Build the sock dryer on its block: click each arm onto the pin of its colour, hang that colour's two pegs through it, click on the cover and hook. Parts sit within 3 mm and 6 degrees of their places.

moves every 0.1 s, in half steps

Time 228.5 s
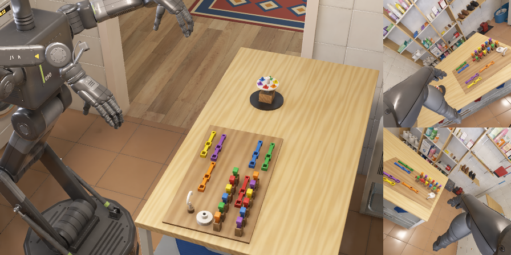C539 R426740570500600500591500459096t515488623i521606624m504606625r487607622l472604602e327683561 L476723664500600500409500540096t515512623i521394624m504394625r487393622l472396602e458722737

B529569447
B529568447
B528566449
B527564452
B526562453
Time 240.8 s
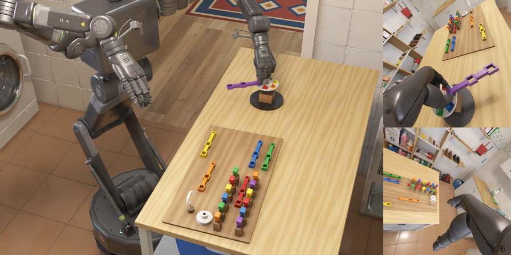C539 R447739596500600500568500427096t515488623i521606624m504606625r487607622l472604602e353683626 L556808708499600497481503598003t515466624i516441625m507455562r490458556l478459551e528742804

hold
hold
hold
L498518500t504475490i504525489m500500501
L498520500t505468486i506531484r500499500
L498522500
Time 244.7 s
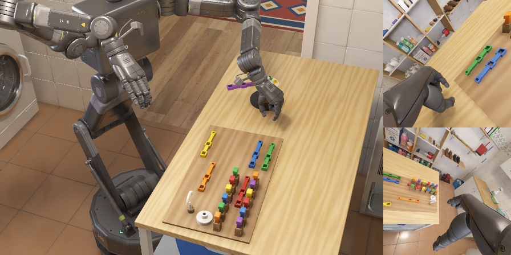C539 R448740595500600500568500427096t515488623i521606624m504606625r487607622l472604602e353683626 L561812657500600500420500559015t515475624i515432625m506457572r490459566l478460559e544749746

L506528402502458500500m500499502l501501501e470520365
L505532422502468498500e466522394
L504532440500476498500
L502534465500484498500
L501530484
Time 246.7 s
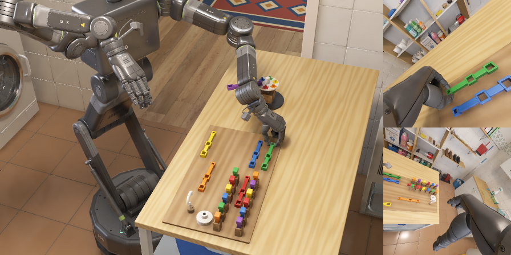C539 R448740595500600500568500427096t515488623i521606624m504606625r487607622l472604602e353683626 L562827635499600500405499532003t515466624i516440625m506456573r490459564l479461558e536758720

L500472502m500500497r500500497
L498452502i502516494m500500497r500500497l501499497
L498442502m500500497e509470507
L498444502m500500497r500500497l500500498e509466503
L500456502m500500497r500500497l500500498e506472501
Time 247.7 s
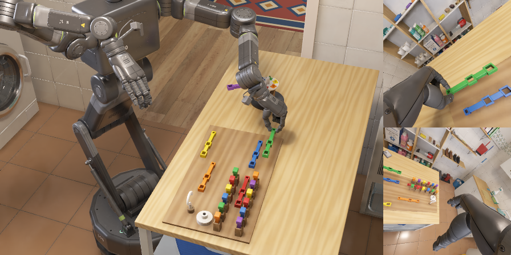C539 R448740595500600500568500427096t515488623i521606624m504606625r487607622l472604602e353683626 L562809635499600500405500532003t515466624i516440625m506456564r490459557l479460552e538749722

L498428502m500499498r499499499l500499499
L498416502
L498410502
L500404502e502450498
L500400502
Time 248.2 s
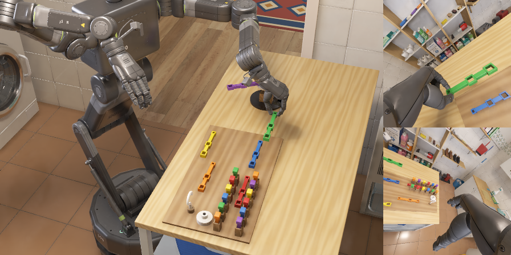C539 R448740595500600500568500427096t515488623i521606624m504606625r487607622l472604602e353683626 L562789635500600500405500532003t515466624i516440625m506455563r490458556l478459551e539741723

L500400502
L498402502
L500410502
L500420502
L498432502
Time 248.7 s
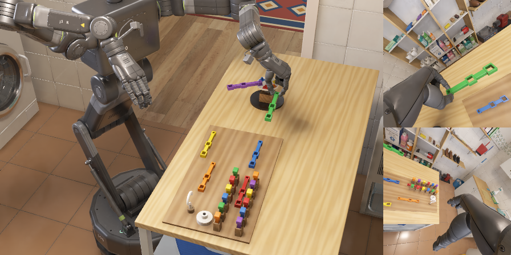C539 R448740595500600500568500427096t515488623i521606624m504606625r487607622l472604602e353684626 L562768635499600500405500532003t515466624i516440625m506455563r490458556l478459551e538731722

L498442502e493466497
L498460502e495476495
L500472502e496482499
Le498494498
hold
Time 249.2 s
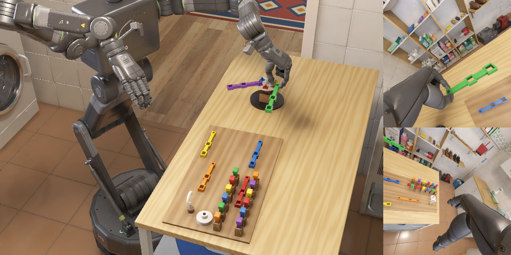C539 R448740595500600500568501427096t515488623i521606624m504606625r487607622l472604602e353684626 L562761635499600500405499532003t515466624i516440625m506455563r490458556l478459551e537726722

hold
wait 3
L499498506500502500500
L500498510500504500500
L501498516500508500500
L502498522500512500500
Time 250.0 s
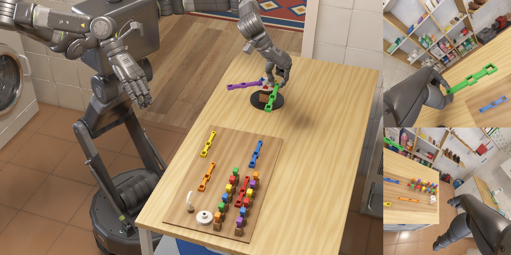C539 R448740595500600500568500427096t515488623i521606624m504606625r487607622l472604602e353684626 L562761636500600500406499534003t515466624i516440625m506455563r490458556l478459551e538726723

L503500530500516500500
L504500538500520500500e517498552
L503500544500524500500e518498560
L502498548500528500500e517498568
L501500557500534500500e517500578
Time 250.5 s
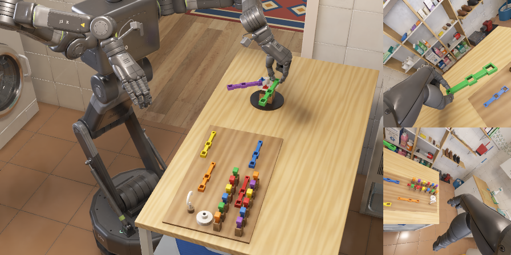C539 R448740595500600500568500427096t515488623i521606624m504606625r487607622l472604602e353683626 L563761644500600500413500550003t515466624i516440625m506455563r490458556l478459551e542726735

L503500564500538500500e515502589
L504498572500544502500e511504593
L502496575500548502500e506506598
L502496577500552502500e501508595
L500496575500552500500e497508590
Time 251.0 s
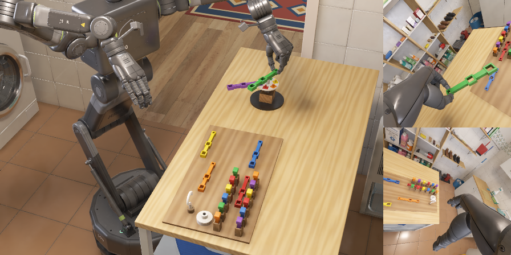C539 R448740595500600500568500427096t515488623i521606624m504606625r487607622l472604602e353683626 L564762660500600501436499577003t515466624i516440625m506455563r490458556l478459551e544727757

L502494571500552500500e493506580
L499492567498550500500e490502573
L500492563500550500500e488504565
L498494561500550500500e489506555
L498494559500552500500e489502544
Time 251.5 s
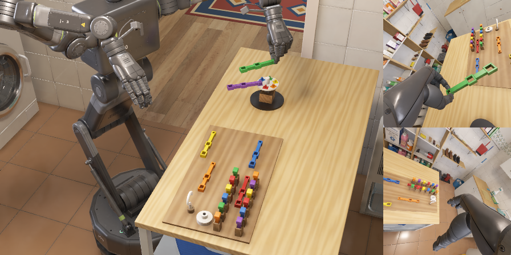C539 R448740595500600500568500427096t515488623i521606624m504606625r487607622l472604602e353683626 L564761676500600500473500596003t515466624i516440625m506455563r490458556l478459551e542728773

L498494559500554502500e488502540
L498494559500556500500e491500530
L498492559500558500500e493500521
L495494558500562500500e494494515
L495494558500564500500e497492507
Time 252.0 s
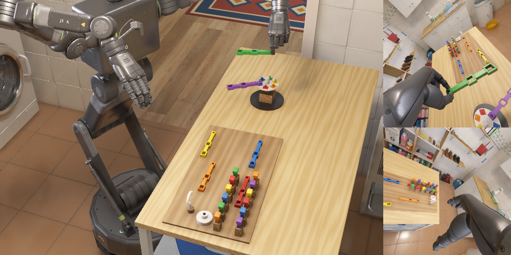C539 R448739595500600500568500427096t515488623i521606624m504606625r487607622l472604602e353683626 L564760689500600500518500598003t515466624i516440625m506455563r490458556l478459551e540728781

L493496558502566500500e496486503
L491496556500568500500e499486496
L489496557500572500500e500480490
L487496555500572500500e502484488
L487498555502572500500e500476486
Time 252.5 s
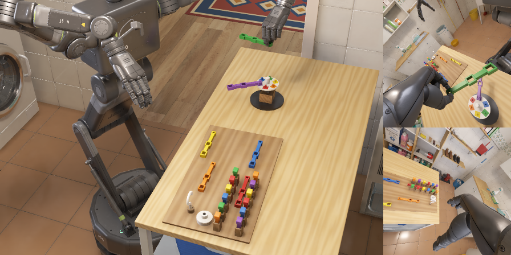C539 R448740595500600500568500427096t515488623i521606624m504606625r487607622l472604602e353683626 L562759703500600500568500574003t515466624i516440625m506455563r490458556l478459551e540725781

L482500554502572500500e500476486
L480502550500572500500e498474488
L477502546500570500500e498476488
L477502542500568500500e496476490
L474504541502564500500e497478492
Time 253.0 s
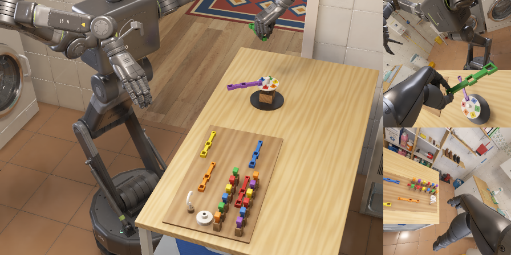C539 R448740595500600500568500427096t515488623i521606624m504606625r487607622l472604602e353683626 L558760715500600499597500525003t515466624i516440625m506455563r490458556l478459551e539719778

L472504537502560500500e495478497
L469504532502556500500e492472499
L470502527500550500500e492474501
L471500523500544500500e492476501
L473500519500538500500e492482503
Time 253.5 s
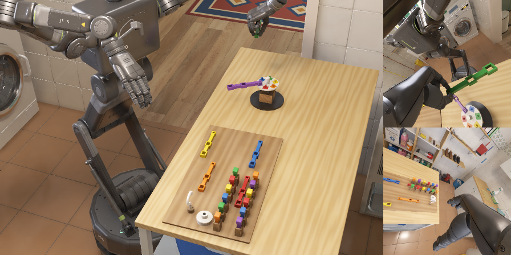C539 R448739595500600500568500427096t515488623i521606624m504606625r487607622l472604602e353683626 L552761722500600500598500482003t515466624i516440625m506455563r490458556l478459551e537714779

L476500514500530500500e492484503
L481498509500522500500e494486501
L489498506502514500500
Lt501484494r500499499
hold
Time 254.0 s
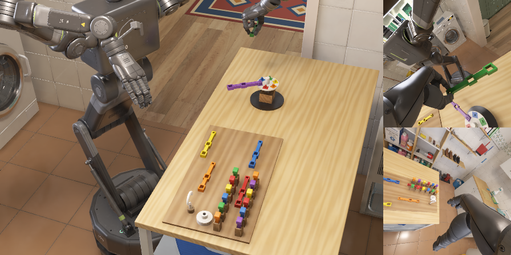C539 R448739595500600500568500427096t515488623i521606624m504606625r487607622l472604602e353683626 L548761725500600500594500465003t515466624i516440625m506455563r490458556l478459551e536711779

L498498500
hold
hold
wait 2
L497498496
hold
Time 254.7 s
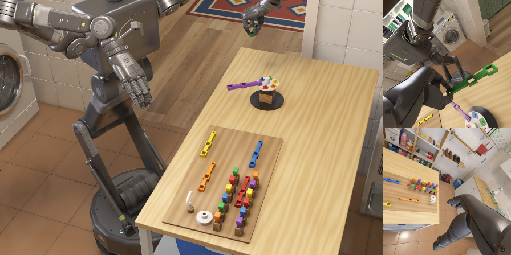C539 R448739595500600500568500427096t515488623i521606624m504606625r487607622l472604602e353683626 L548761725500600500594500465003t515466624i516440625m506455563r490457556l478459551e536711779

hold
hold
L510512496
L521528492e512522488
L538548486e518526473
L548562482
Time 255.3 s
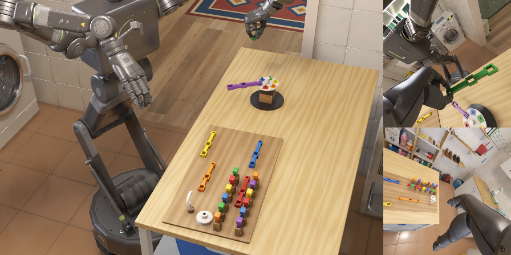C539 R448739595500600500568500427096t515488623i521606624m504606625r487607622l472604602e353683626 L551766723500600500594500465003t515465624i516440625m506455563r490457556l478459551e538714777

L559578478e523534454
L561590478
L554594481
L542590487
L527580492
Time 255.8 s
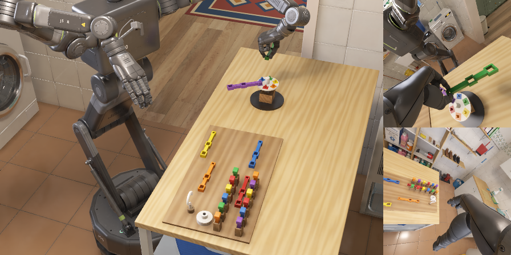C539 R448740595500600500568500427096t515488623i521606624m504606625r487607622l472604602e353683626 L565786718499600501594501465003t515465624i516440625m506455563r490457556l478459551e543723765

L515568495
L504554497
L500538500
L498522500
hold
